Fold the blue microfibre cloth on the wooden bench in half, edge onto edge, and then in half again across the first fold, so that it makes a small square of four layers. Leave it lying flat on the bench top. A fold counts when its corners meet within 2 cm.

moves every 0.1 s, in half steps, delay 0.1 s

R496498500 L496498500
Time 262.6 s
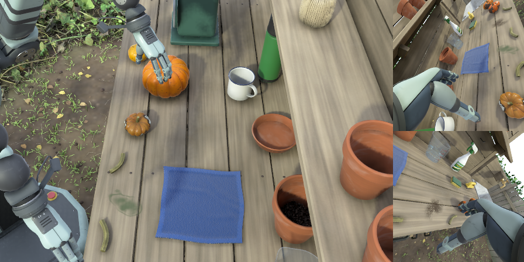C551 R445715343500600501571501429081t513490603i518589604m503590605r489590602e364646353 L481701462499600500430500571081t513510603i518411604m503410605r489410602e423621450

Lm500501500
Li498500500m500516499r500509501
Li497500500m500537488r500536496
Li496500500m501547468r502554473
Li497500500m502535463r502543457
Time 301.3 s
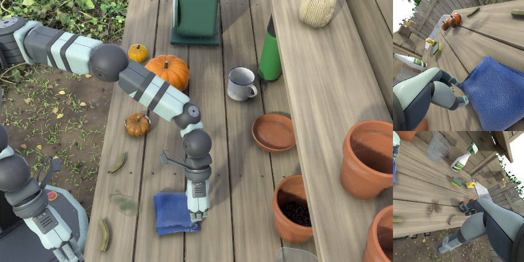C551 R445716343500600501571501429081t513490603i518589604m503590605r489590602e364645353 L512748383500600504490496599012t513478604i513443605m505464562r491466556e458669442

L489426548493500500500t500510500i500490500
L488432563496500500500t500511500i500489500
L489438573496500500500t500511500i500489500
L490444578t500509500i500492500
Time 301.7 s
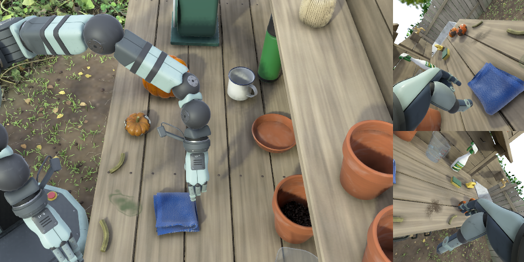C551 R445715343500600501571501429081t513490603i518589604m503590605r489590602e364645353 L511732395500600499490501600030t513490604i513431606m505464562r491466556e456653450

L492450581
L493454583
L492460586
L493466587
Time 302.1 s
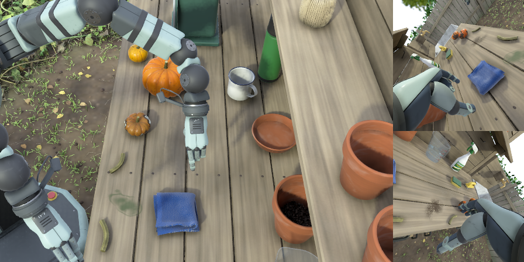C551 R445715343500600501571501429081t513490603i518589604m503590605r489590602e364645353 L510722413501600498490502599040t512496604i513425606m505464562r491466556e452643461

L495474591
L495480586
L495488551
L496496516
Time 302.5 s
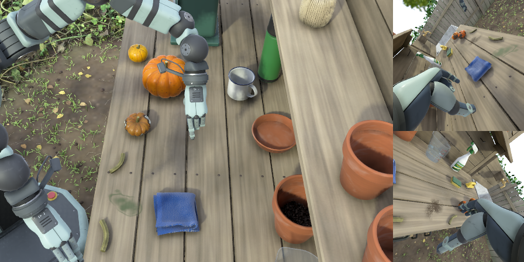C551 R445715343500600501571501429081t513490603i518589604m503590605r489590602e364646353 L510717432501600498490502599040t512497604i513425606m505464562r491466556e451640470

L497498499
hold
hold
hold
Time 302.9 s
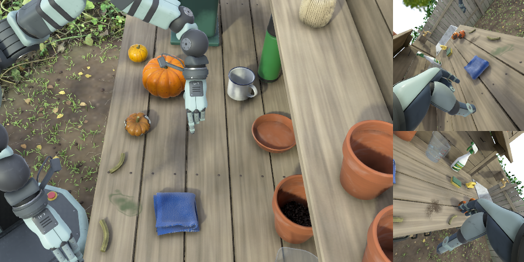C551 R445716343500600501571501429081t513490603i518589604m503590605r489590602e364646353 L510717432500600498490502600040t512497604i513425606m505464562r491466556e451640470

L491508464503500501500t500496500i500503500
L485518423t500493500i500506500
L484524405504500500500t500495500i500509500
L486526409506500499500t500496500i500504500
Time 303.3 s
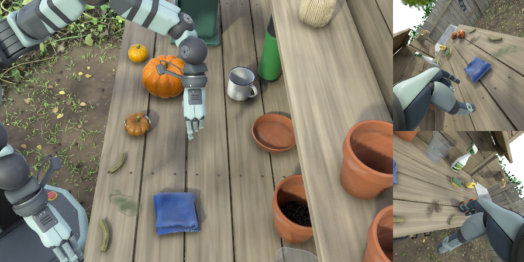C551 R445715343500600501571501429081t513490603i518589604m503590605r489590602e364646353 L508720422500600500490500600033t512492604i513429606m505464562r491466556e451641461

L486530413506500499500t500497500i500504500
L486532416507500500500t500497500i500503500
L487536417507500500500t500496500
L488540419507500500500i500504500r500500499
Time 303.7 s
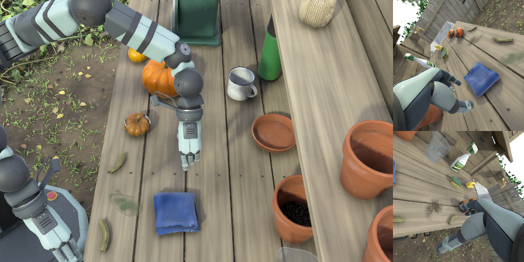C551 R445715343500600501571501429081t513490603i518589604m503590605r489590602e364645353 L506727402499600506490494599027t512489604i513434606m505464562r491466556e451647448

L491542424509500499500t500499500i500501500
L492542431509500499500t500499500
L493544440510500501500i500499500
L495546447510500501500r500500501
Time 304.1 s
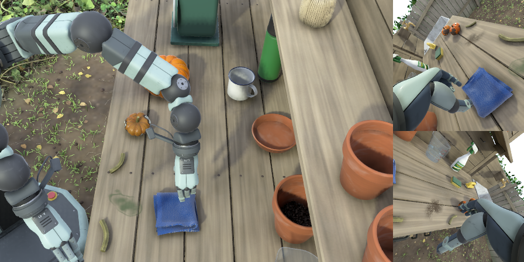C551 R445716343500600501571501429081t513490603i518589604m503590605r489590602e364645353 L504737386499599513491487599024t513487604i513436606m505464562r491466555e452657437

L495550452511500498500
L496548458511500498500
L497528474
L496508493
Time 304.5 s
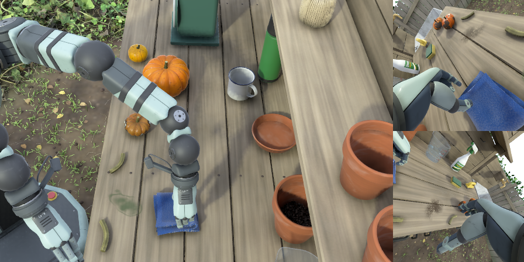C551 R445715343500600501571501429081t513490603i518589604m503590605r489590602e364645353 L504748376498598521491479597024t513486604i513436606m505464562r491466556e453670431

L495498503500500500500
hold
hold
L496512500
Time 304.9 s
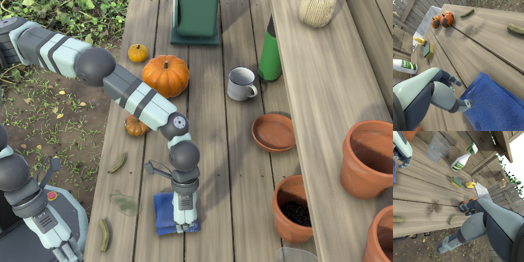C551 R445715343500600501571501429081t513490603i518589604m503590605r489590602e364645353 L504748376498598521491479597024t513486604i513436606m505464562r491466556e453670431

L496528498
L495528499
L496520500
L494516501
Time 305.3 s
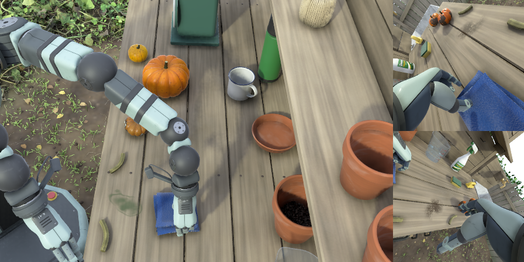C551 R445716343500600501571501429081t513490603i518589604m503590605r489590602e364645353 L504753375498598521491479597024t513486604i513436606m505464562r491466556e454675431

L495514503
hold
hold
L496498500
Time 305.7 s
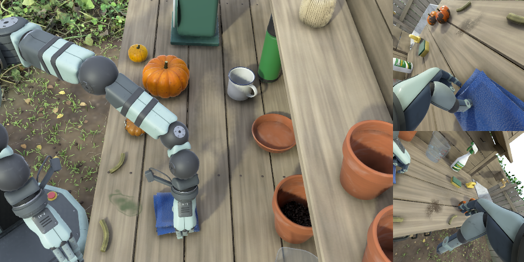C551 R445715343500600501571501429081t513490603i518589604m503590605r489590602e364645353 L504756375498598521491479597024t513486604i513436606m505464562r491466556e454676431

hold
Lt500498500i500503500
Lt500495500i500506500
hold
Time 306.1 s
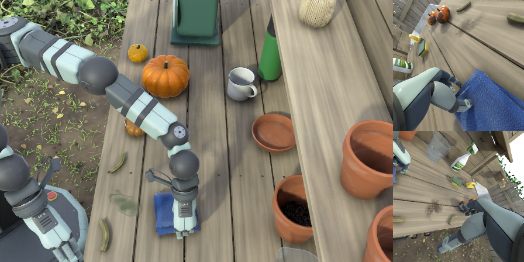C551 R445715343500600501571501429081t513490603i518589604m503590605r489590602e364645353 L504756375498598521491479597022t513485604i513437606m505464562r491466556e454676431

Lt500495500i500506500
Lt500496500i500506500
Lt500496500i500506500
Lt500495500i500506500
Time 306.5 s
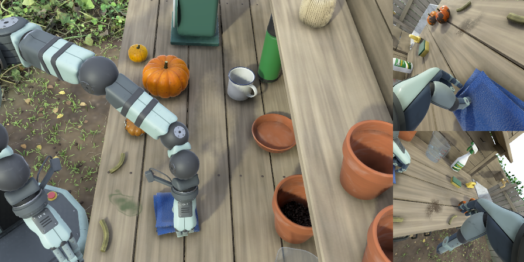C551 R445715343500600501571501429081t513490603i518589604m503590605r489590602e364645353 L504756375498598521491479597013t513480605i513445606m505464562r491466556e454676431

Lt500495500i501507500
Lt500495500i501507500
Lt500495500i501507500
Lt500495500i501507499
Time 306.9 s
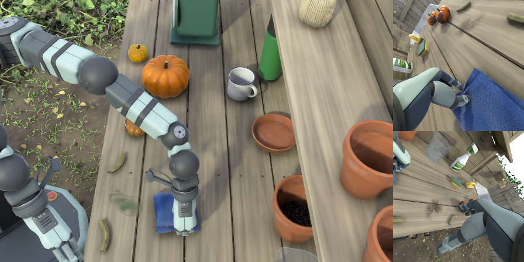C551 R445715343500600501571501429081t513490603i518589604m503590605r489590602e364645353 L504756375498598521491479597004t513475605i514452606m505464562r491466556e454676431

Lt500494500i501507499
Lt500494500i501507498
Lt500493499
Lt500495499i500503499
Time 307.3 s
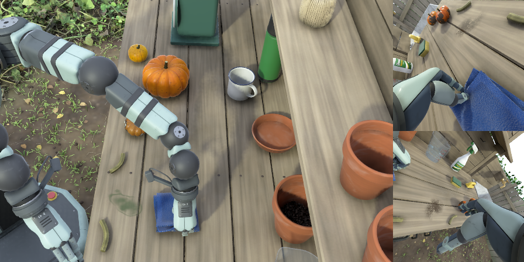C551 R445715343500600501571501429081t513490603i518589604m503590605r489590602e364645353 L504756375498598521491479597000t513472606i514457606m505464562r491466556e454676431

Lt500489497i501509497m500500499r500500499
Lt501484495i502514495m500500497r500500497
Lt501481493i503517493
Lt501482493m500500497
Lm500500497r500500498
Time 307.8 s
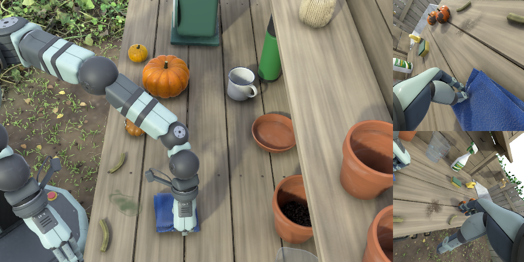C551 R445715343500600501571501429081t513490603i518589604m503590605r489590602e364645353 L504756375498598521491479597000t512470605i516458605m505464559r491466553e454676431

L495494503r500500498
L495478507493500500500m500500497r500500498
L495458515487500498500r500500498
L492450523489500497500m500500497r500500498
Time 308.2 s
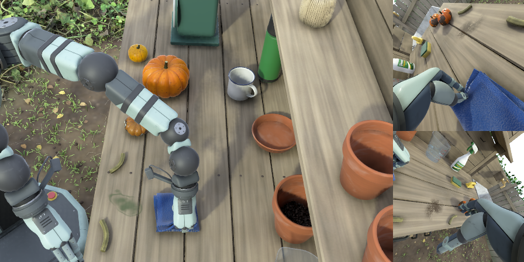C551 R445716343500600501571501429081t513490603i518589604m503590605r489590602e364645353 L504752377498599516491484598000t511470605i515458605m505464556r491466551e454670432

L493452527r500499498
L492458530r500499498
L493466532m500499499r500499498
L494480522m500499499
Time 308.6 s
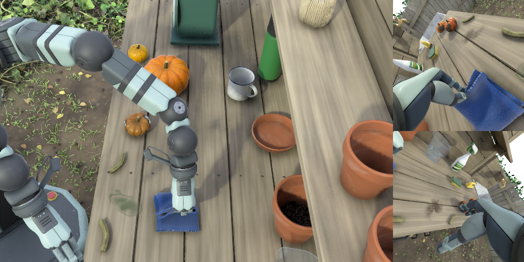C551 R445715343500600501571501429081t513490603i518589604m503590605r489590602e364645353 L503743383499599514491486599000t511470605i515458605m505463554r491465548e452659435

L495492507r500499499
hold
Lr500499499
hold
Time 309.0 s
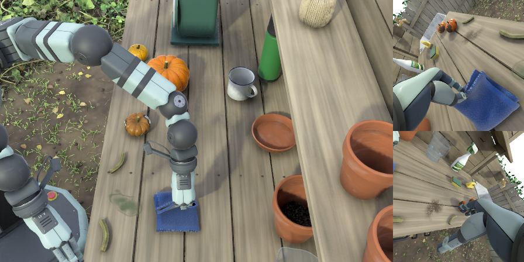C551 R445716343500600501571501429081t513490603i518589604m503590605r489590602e364645353 L503742384499599514491486599000t511470605i515458605m505463553r491464547e452658436

hold
hold
L496486528493500500500
L493476555488500500500
L490474566483500498500
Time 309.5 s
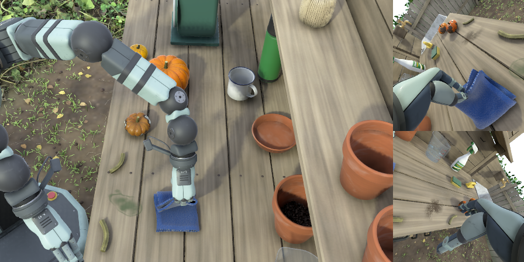C551 R445716343500600501571501429081t513490603i518589604m503590605r489590602e364645353 L503740389499600509490490599000t511470605i515458605m505463553r491464547e452654439

L488482567480500498500
L488494567478500499500e510486545
L490502566476500498500
L490510566473500497500
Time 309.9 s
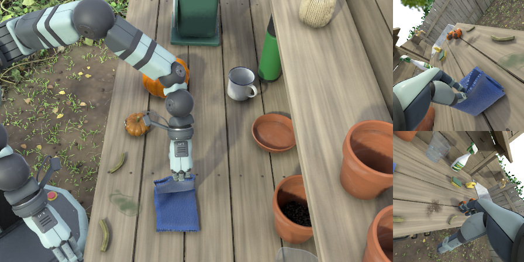C551 R445715343500600501571501429081t513490603i518589604m503590605r489590602e364646353 L501738404501600492490508599000t511470605i515458605m505463553r491464547e453649450

L488514567473500497500
L487522565473500497500
L488528563473502497500
L488538555476502498500
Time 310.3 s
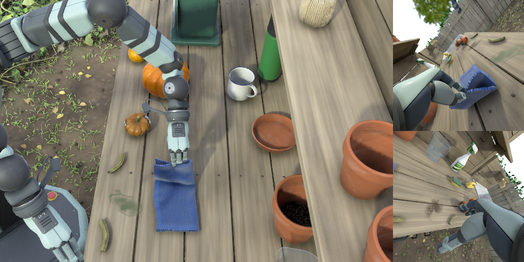C551 R445715343500600501571501429081t513490603i518589604m503590605r489590602e364646353 L499743418503596471491529595000t511469605i515458605m505463553r491464547e459654465

L492546546480500498500
L493554532486500499500
L493554520490500499500
L494534510t503490497i501508497m500500502r500501502
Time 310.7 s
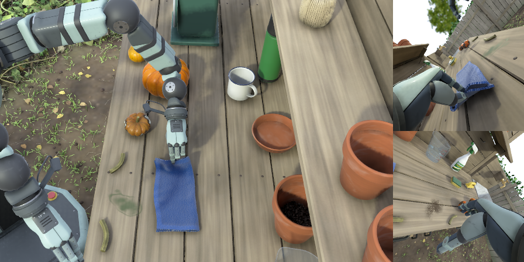C551 R445715343500600501571501429081t513490603i518589604m503590605r489590602e363646353 L498754425504592460491540591000t511469605i515458605m505463553r491464547e464668475

Lt502503499i499493500m500500505r500501504
Lt502512500i498483500m500499506r500502507
Lt502514500i498482499m500500505r500501507
L497498499i499486499m500501504
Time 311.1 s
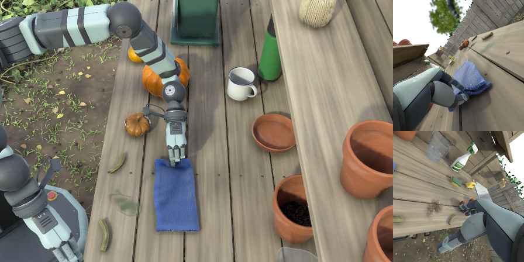C551 R445715343500600501571501429081t513490603i518589604m503590605r489590602e363646353 L498756425504591460491541591012t513478604i513444605m505462559r492466553e464669475

Lt500504500i499495500m500501503r500500502
hold
L497498502503500501500
L495500512514500501500i500501500
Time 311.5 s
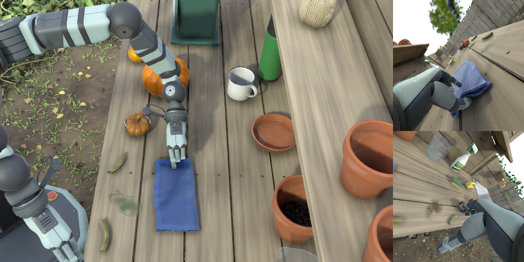C551 R445715343500600501571501429081t513490603i518589604m503590605r489590602e363646353 L498756425504592460491540591019t513482604i512439605m506463562r491466555e464669475

L493500525529500502500
L492500530537500504500
L493500532537500504500t500502500i500498500
L495498535534500503500t500503500i500497500
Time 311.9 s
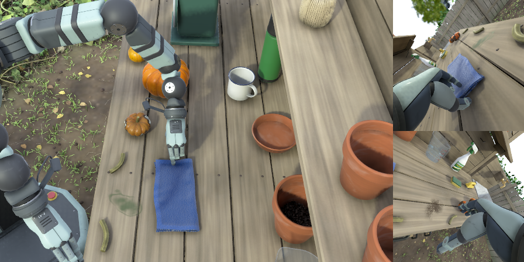C551 R445715343500600501571501429081t513490603i518589604m503590605r489590602e363646353 L497757432502599484491516598019t513482604i512439605m506463562r491466555e462660467

L495490535529500502500
L495466524514500501500
L496446509501500502500
L500450488493500500500
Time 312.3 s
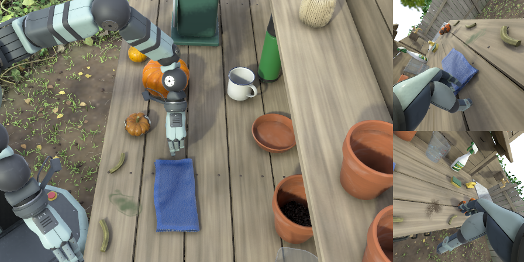C551 R445715343500600501571501429081t513490603i518589604m503590605r489590602e364646353 L497751438500600496490504599023t512485604i512436605m506463562r491466555e458652464

L504466467489500497500
L510482450490500499500
L513492444490500499500
L506498462
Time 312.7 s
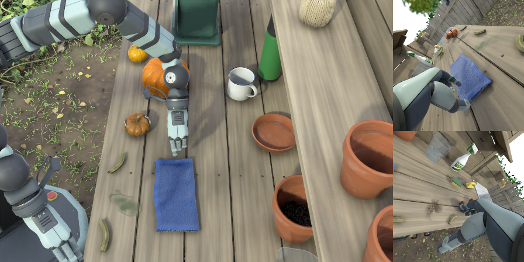C551 R445715343500600501571501429081t513490603i518589604m503590605r489590602e364646353 L500746428501599489490511599023t512485604i512436605m506463562r491466555e458652463

hold
hold
hold
L503494457507502500500
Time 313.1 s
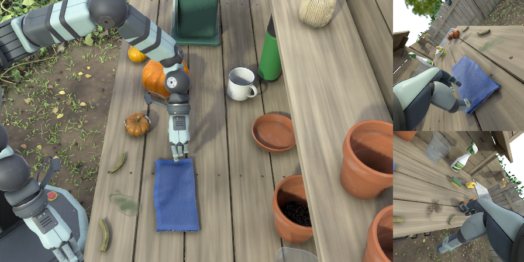C551 R445715343500600501571501429081t513490603i518589604m503590605r489590602e363646353 L500746427501599488490512599023t512485604i512436605m506463562r491466555e458652463

L506490411513502502500
L505490393514502501500
L504492396514500501500
L504496407512500500500
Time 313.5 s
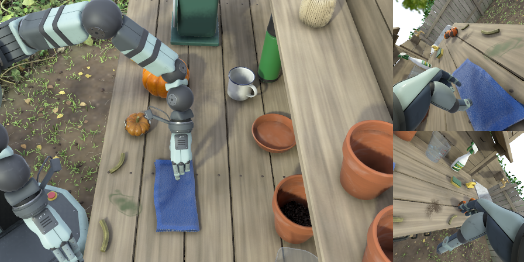C551 R445716342500600501570501429081t513490603i518589604m503590605r489590602e363646353 L501745406500600498492501600023t512485604i512436605m506463562r491466555e455653448

L505500416509500499500
L504504419509500499500
L504508419509500499500
L504512419507500500500
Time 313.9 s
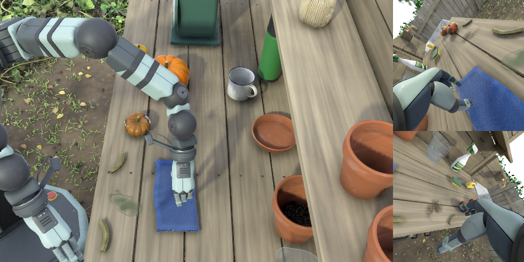C551 R445715343500600501571501429081t513490603i518589604m503590605r489590602e364645353 L503746387499600506492494599023t512485604i512436605m506463562r491466555e454660438

L503514426504500500500
L501510458
L497502488
L496496500500500500500
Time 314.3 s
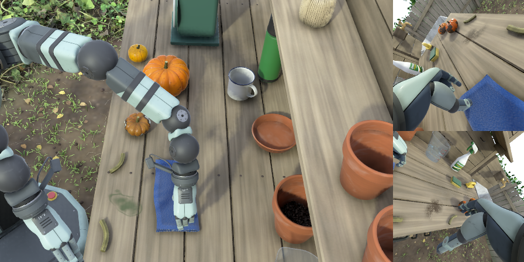C551 R445716343500600501571501429081t513490603i518589604m503590605r489590602e364645353 L504749377499600508492492599023t512485604i512436605m506463562r491466555e454667434

hold
hold
L497500502
hold
